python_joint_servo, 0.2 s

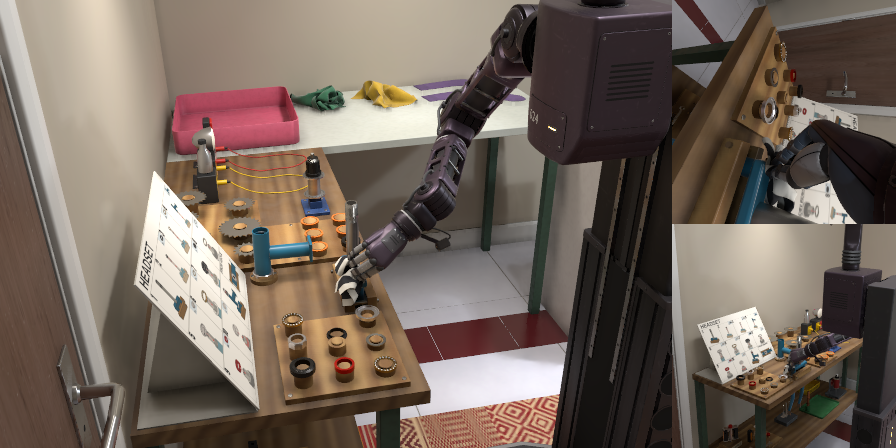R joints 5 51 -60 118 -28 -50 20, 383 -168 875, 57 -42 -71, 59 81 0, 0, tips 13 35 104, 18 44 106, 3 41 105, -11 38 102, -23 40 92. Torso joints 798. Base. Camera 611 913 1557, -15 -88 -46, -98 19 -4
arm.servo_j([0.085, 0.887, -1.041, 2.066, -0.493, -0.865, 0.350])
arm.gripper.move(0.000)
arm.move_thumb(0.013, 0.035, 0.104)
arm.move_index(0.018, 0.044, 0.106)
arm.move_middle(0.003, 0.041, 0.105)
arm.move_ring(-0.011, 0.038, 0.102)
arm.move_little(-0.023, 0.040, 0.092)
torso.move(0.798)
base.move(0.000, 0.000, 0.000)

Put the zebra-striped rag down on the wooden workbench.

arm.servo_j([0.130, 0.932, -1.031, 2.163, -0.369, -0.921, 0.303])
arm.move_thumb(0.018, 0.070, 0.082)
arm.move_index(0.015, 0.020, 0.094)
arm.move_middle(0.004, 0.032, 0.099)
arm.move_ring(-0.010, 0.039, 0.103)
